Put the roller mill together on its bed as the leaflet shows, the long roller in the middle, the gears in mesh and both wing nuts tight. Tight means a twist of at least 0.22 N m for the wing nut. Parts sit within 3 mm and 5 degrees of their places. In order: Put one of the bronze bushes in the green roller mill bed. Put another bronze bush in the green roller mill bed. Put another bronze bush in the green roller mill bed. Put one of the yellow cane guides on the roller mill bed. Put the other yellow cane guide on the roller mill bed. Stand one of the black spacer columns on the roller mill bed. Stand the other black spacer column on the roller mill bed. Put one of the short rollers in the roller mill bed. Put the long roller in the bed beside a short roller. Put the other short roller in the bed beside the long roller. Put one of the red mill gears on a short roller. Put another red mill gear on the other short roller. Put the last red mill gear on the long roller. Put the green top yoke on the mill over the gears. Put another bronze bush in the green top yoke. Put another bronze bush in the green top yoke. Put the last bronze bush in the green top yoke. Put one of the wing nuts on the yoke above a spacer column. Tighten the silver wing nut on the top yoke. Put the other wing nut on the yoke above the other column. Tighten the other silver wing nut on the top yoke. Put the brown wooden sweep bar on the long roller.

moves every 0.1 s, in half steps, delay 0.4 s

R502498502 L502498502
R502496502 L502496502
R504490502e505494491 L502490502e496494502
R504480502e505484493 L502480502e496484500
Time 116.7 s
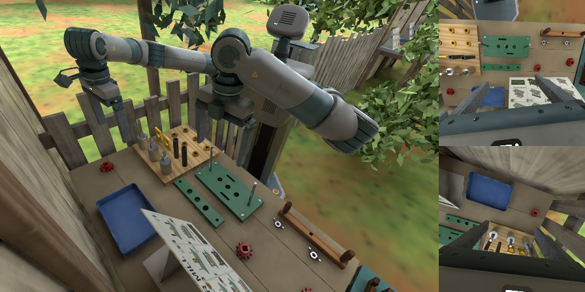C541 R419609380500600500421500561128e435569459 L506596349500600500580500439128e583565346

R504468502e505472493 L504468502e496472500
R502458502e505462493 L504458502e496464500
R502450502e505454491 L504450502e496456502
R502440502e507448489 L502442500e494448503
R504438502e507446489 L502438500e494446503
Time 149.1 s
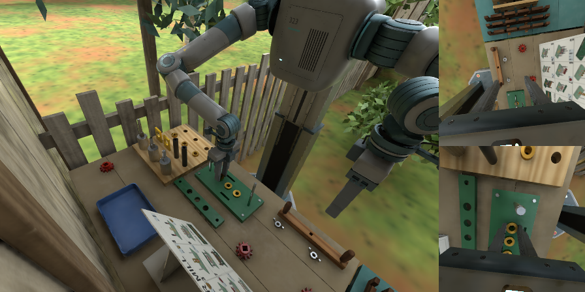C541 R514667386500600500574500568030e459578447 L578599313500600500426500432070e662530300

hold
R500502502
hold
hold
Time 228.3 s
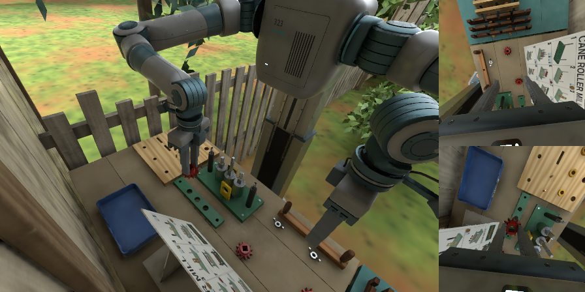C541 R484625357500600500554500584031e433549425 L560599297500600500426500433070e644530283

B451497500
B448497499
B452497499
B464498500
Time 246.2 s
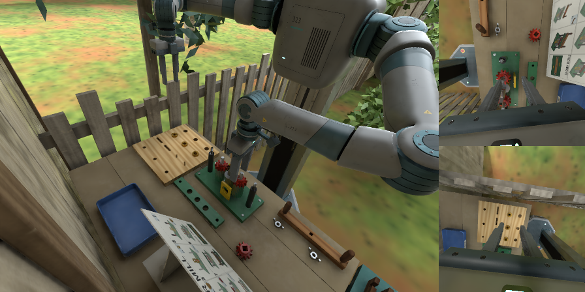C541 R452599461500600500573500568045e455529546 L525632359500600500435500424055e593555309

L524542416498544502500e538496488
L528542417500542502500
L530540417500542500500
L532540417500544500500
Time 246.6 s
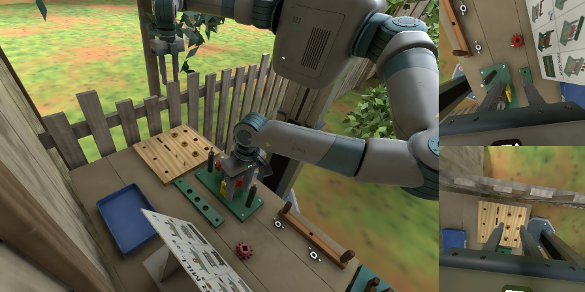C541 R452599461500600500573500568045e455529546 L525641341500600500415500448055e600555307

L532544419500542502500
L529554429500538502500
L525562441498530502500
L514560463498518500500
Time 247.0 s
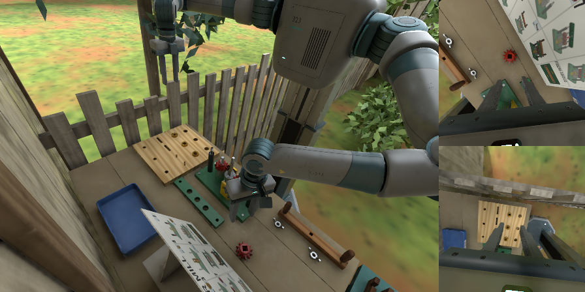C541 R452599461500600500573500568045e455529546 L529649326501600500404501473055e608555305

L508550481
L502530496
L502512500
hold
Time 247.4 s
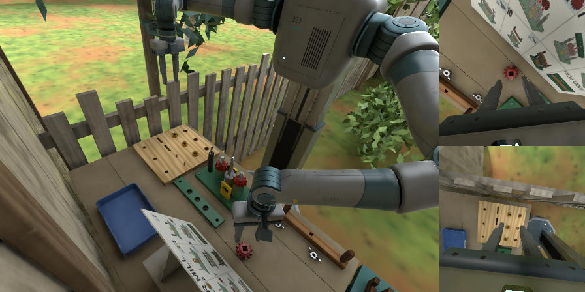C541 R452599461500600500573500568045e455529546 L533659315500600500400500492055e611559305

hold
hold
L502518500
L502538500500502500500
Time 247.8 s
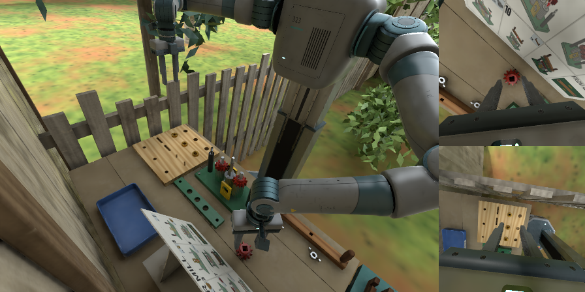C541 R452599461500600500573500568045e455529546 L534663314500600500400500493055e611561306

L502544500e487520510
L502536500e489518509
L502520500500500502500e489510505
hold
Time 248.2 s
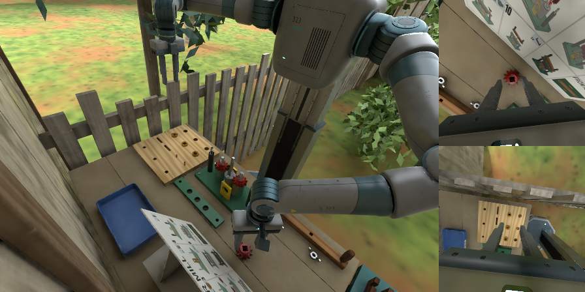C541 R452599461500600500573500568045e455529546 L534665314500600500400500493055e611561306

hold
L502498500500500500460
L502498500500500500460
L502498500500500500460
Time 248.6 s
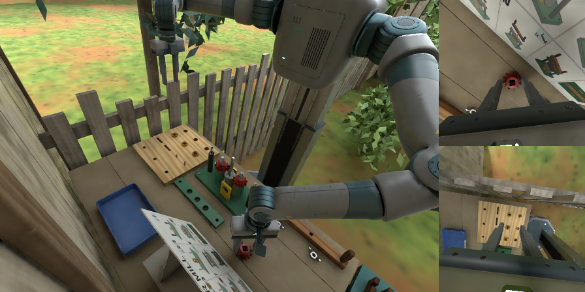C541 R452599461500600500573500568045e455529546 L534671314500600500400500494055e609565307

L504498500500500500469
L504494500
L502470500
L502438502
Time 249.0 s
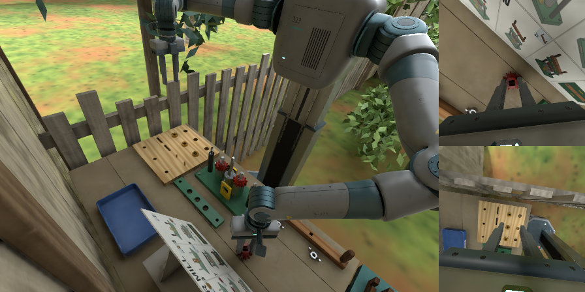C541 R452599461500600500573500568045e455529546 L534671314500600500400500494031e609564307

L499400506
L500378514
L496374536500492500500
L491382559500484500500e489446489
L486400585502474500500
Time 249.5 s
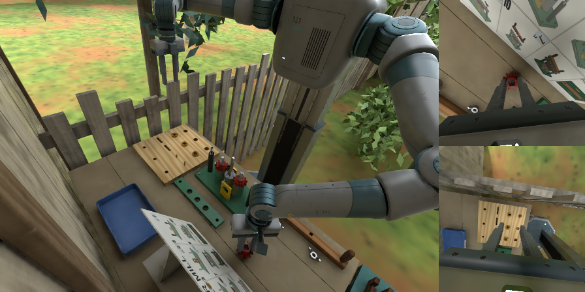C541 R452599461500600500573500568045e455529546 L534667314500600500400500494031e610562306

L480414602502468500500
L478430614502464498500
L478438620500462498500
L477442622500460498500
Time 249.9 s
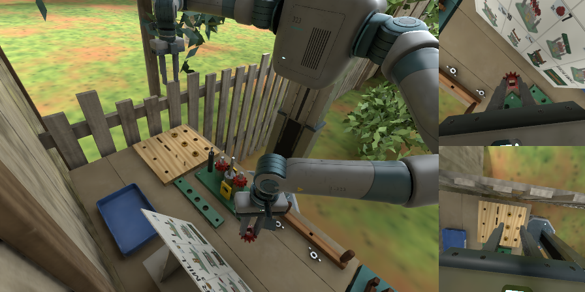C541 R452599461500600500573500568045e455529546 L533646319500600499401499489031e613552303

L479442622500460500500e421488521
L479442622502460500500
L480442620502462500500
L478444618502462500500
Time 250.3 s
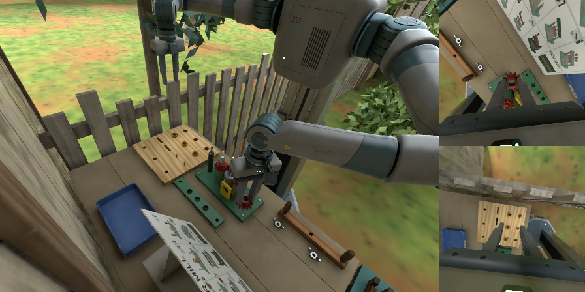C541 R452599461500600500573500568045e455529546 L528631342500600499406500465031e601548305

L481454609500466500500
L489484577500476500500
L495512540
L503520512
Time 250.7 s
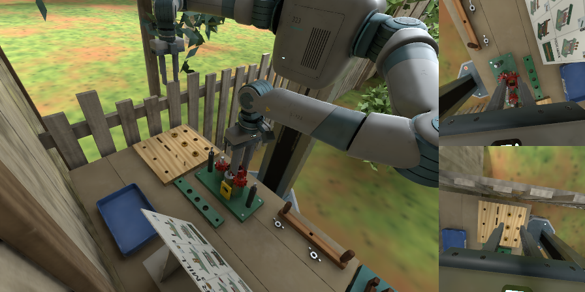C541 R452599461500600500573500568045e455529546 L524621364500600499418499443031e586546310

hold
hold
L502498500
hold
